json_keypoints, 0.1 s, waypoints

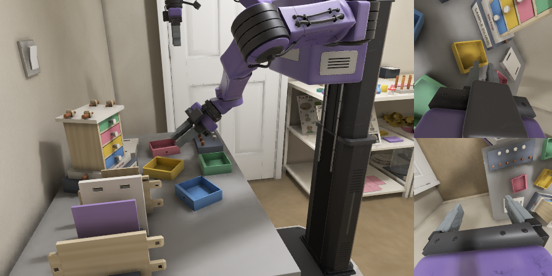R 469 -288 368, 0 0 -100, 0 100 0, 94. L 500 87 98, 79 3 -61, 43 -74 52, 20. Base. Camera 520 936 428, -12 -92 -36, -99 14 -3
{"right": {"points": [468.8, -288.4, 487.5, 468.7, -345.5, 367.6, 468.8, -231.5, 367.5]}, "left": {"points": [404.8, 83.3, 172.0, 508.2, 72.3, 108.9, 491.0, 101.7, 88.1]}, "base": [0.0, 0.0, 0.000]}

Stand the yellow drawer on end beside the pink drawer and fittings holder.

{"right": {"points": [468.4, -288.8, 487.6, 468.4, -345.9, 367.6, 468.4, -231.9, 367.5]}, "left": {"points": [414.8, 71.1, 171.8, 511.7, 86.2, 99.7, 487.9, 114.5, 84.7]}, "base": [0.1, 0.0, 0.000]}
